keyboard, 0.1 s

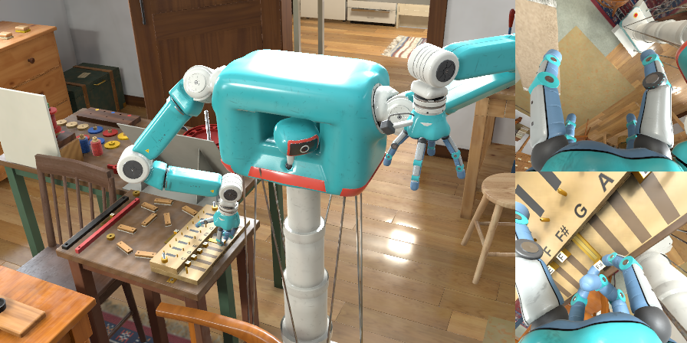R -173 1129 1516, -19 98 9, 88 21 -43, 67, tips 0 -97 106, 11 0 123, 0 -17 79, -12 0 123. L 298 603 1024, 0 100 -1, -90 0 44, 126, tips 0 73 123, 73 0 123, 0 -73 123, -73 0 123. Base. Camera 1162, -3 50 86, 100 6 0

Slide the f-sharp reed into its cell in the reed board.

R> a9 w4 x1
